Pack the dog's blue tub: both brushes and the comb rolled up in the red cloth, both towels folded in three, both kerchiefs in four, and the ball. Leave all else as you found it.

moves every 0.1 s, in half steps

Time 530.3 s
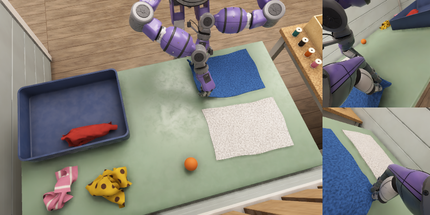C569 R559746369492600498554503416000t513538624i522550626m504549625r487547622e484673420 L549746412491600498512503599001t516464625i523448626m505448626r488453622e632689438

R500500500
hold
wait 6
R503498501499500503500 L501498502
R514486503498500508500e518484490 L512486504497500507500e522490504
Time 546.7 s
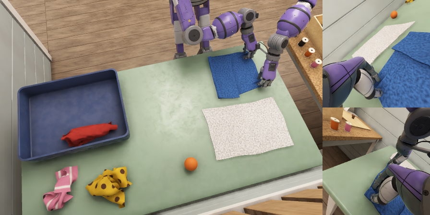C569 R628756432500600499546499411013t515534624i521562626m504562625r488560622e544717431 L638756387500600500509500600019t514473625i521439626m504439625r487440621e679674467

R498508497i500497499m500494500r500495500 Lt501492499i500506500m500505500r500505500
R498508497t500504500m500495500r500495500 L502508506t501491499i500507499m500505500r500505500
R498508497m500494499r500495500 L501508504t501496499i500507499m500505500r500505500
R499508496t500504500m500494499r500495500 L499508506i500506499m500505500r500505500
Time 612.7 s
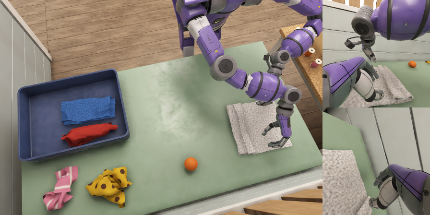C569 R625739305451583473545497411036t515521624i521572625m504572625r487572622e567690367 L621742355440571463477529593036t515479624i521428625m504428626r488428622e699697443

R471506496505526479500e472494487 L462500475508522480500
R469506494505526479500e472498487 L462502475508522480500
R469508497505524479500 L459502479510522479500
R466510496505524479500 L455502477509522477500
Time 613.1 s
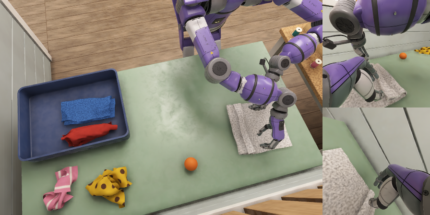C569 R619741304462591485527495404036t515521624i521572625m504572625r487572622e560691364 L613742350447582478498524597036t515479624i521428625m504428626r488428622e697692428

R458514495505524479500 L452504475508520480500e472464420
R453518491505524479500 L446508474508518480500e463468416
R453522491504516488500 L445512479505512487500
R453526491501508494500 L448516484503506493500
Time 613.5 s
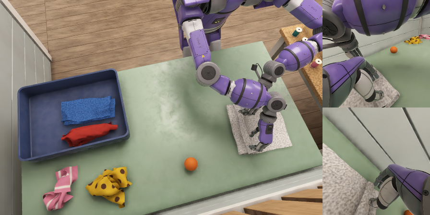C569 R609745303473596493511496401036t515521624i521572625m504572625r487572622e551694362 L601745345456589489513519597036t515479624i521428625m504428626r488428622e689687412

R460524491 L456520489
R466524492 L463524491
R477524494 L477524494500500500500
R486524497 L489524498
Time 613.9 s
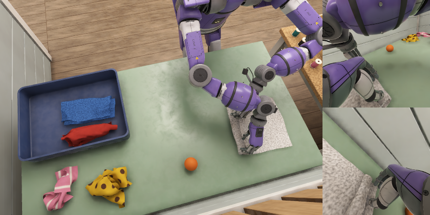C569 R602750302473596493510496401036t515521624i521572625m504572625r487572622e544698362 L594750343458590490514518597036t515479624i521428625m504428626r488428622e683692406

R494522499 L497520499
R503516501 L503518501
R511510502 L510510500
R517506503 L517504503e510492508
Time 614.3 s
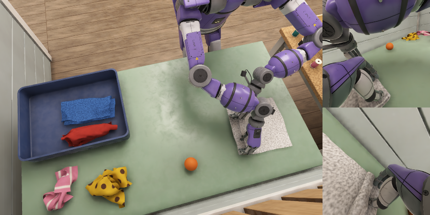C569 R602754302473596493509496401036t515521624i521572625m504572625r487572622e545699363 L594753343458590490514518597036t516479624i521428625m504428626r488428622e682695407

R521502503 L521502505
R522500504 L522502504
R522500504 L522502504
R523502506 L522500504t499500500
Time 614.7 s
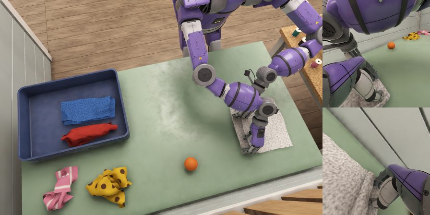C569 R607754302473596493509496401036t515521624i521572625m504572625r487572622e550699364 L599753344457590490515518597036t516479624i521428625m504428626r488428622e685693410

R522502504 L524502503
R523500506 L524502503
R522500504 L524500503
R522500504 L521500503
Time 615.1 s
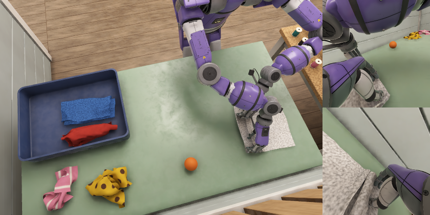C569 R612754304473596493509496401036t515521624i521572625m504572625r487572622e555699365 L604754345457590490514518597035t515478624i521428625m504428626r488428622e688692413

R514500503 L514500503
Re503492498
Lt499500501
hold
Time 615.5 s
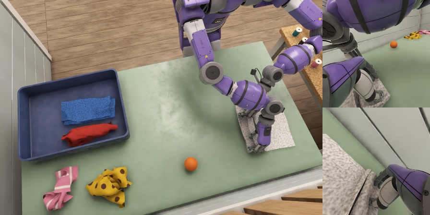C569 R614754304473596493510496401036t515521624i521572625m504572625r487572622e557698365 L606754345457590490514518597035t515478624i521428625m504428626r488428622e689691414

L497502499
R492500498 L492500498
R483500497 L483500497
R478502496 L479500497
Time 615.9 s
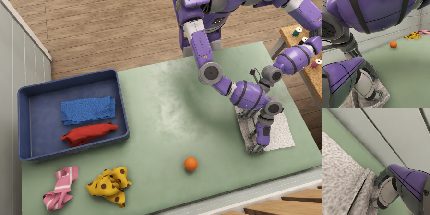C569 R612754304473596493509496401036t515521624i521572625m504572625r487572622e555698365 L604753345457590490515518597035t515478625i521428625m504428626r488428622e688692413

R481502496 L481502496t500501499
R481500496 L481502496
R481500496 L481500496e487502485
R479500495 L481500496
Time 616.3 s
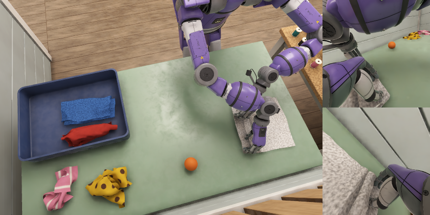C569 R608754303473596493510496401036t515521624i521572625m504572625r487572622e550699364 L600754345457590490515518597036t515479624i521428625m504428626r488428622e686693410

R481500496 L478500496
R481500496 L481500496
R481500496 L482500498
L487502499
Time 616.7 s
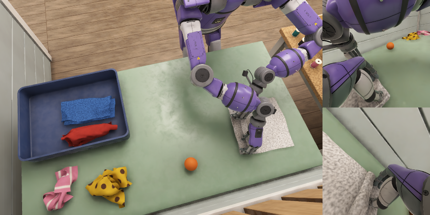C569 R604754302473596493510496401036t515521624i521572625m504572625r487572622e546699363 L596753344458590490515518597036t514479624i521428625m504428626r488428622e683694408

R497502499
Lt501499500
hold
R500500500 L500498500
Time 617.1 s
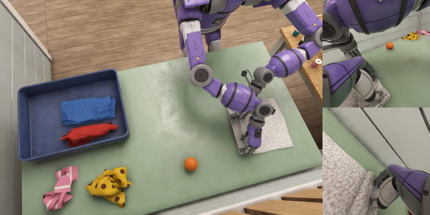C569 R603754302473596493509496401036t515521624i521572625m504572625r487572622e546699363 L595754344458590490514518597036t515478624i521428625m504428626r488428622e683695407

R500494500 L500494500
R500488500 L500488500
R500490500
hold
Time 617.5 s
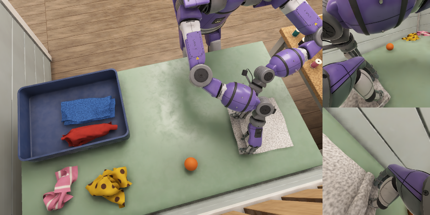C569 R603753302473596493510496401036t515521624i521572625m504572625r487572622e545698363 L595752344457590490514518597035t515478624i521428625m504428626r488428622e683694407

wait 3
R506500501 L507500500
R513500501 L514500503
R518500502 L517500503
R517500503 L517500503
